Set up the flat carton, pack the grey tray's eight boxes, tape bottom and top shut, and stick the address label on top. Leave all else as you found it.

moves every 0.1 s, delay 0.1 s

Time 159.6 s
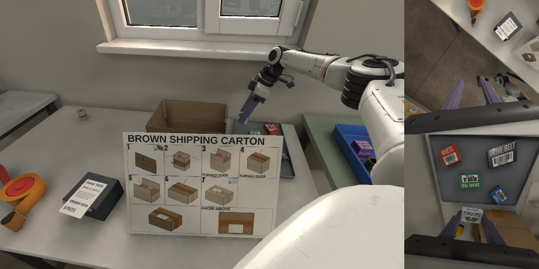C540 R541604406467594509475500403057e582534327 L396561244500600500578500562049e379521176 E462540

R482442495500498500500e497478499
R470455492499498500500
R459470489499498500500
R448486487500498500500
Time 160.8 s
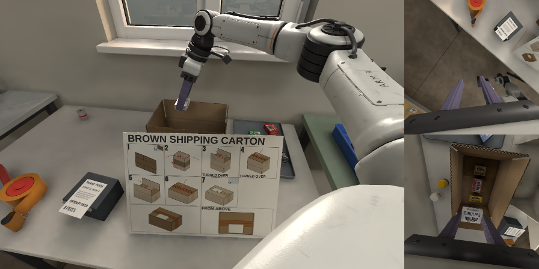C540 R477585389467594505483500401057e553524333 L396561244500600500578500562049e379521176 E462540

R475502494
R489500497
R497500499
R500500500500499501500
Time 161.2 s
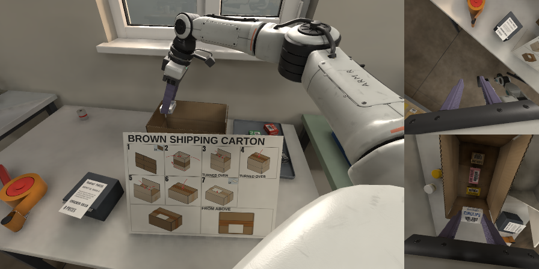C540 R470586387466594505484500401057e548524333 L396561244500600500578500562049e379521176 E462540

hold
R500500500500500500500
R500501500
R500509500
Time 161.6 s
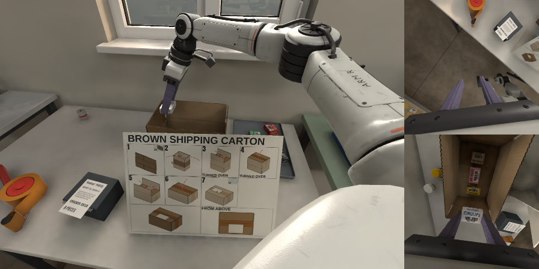C540 R470586387466594505484500401057e548524333 L396561244500600500578500562049e379521176 E462540

R500520500
R500536501
R500549501
R500555501e497521501
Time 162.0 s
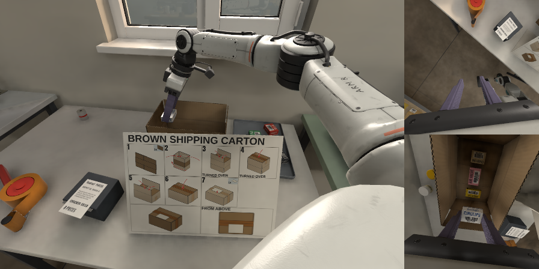C540 R470604387466594505484499401057e548531334 L396561244500600500578500562049e379521176 E462540

R500555501
R500552501
R500547500
R500536500
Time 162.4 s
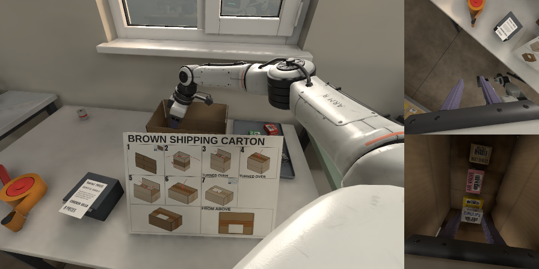C540 R470626387466594505484499401057e545542333 L396561244500600500578500562049e379521176 E462540

R500525500
R500515500
R501509500500499500513
hold
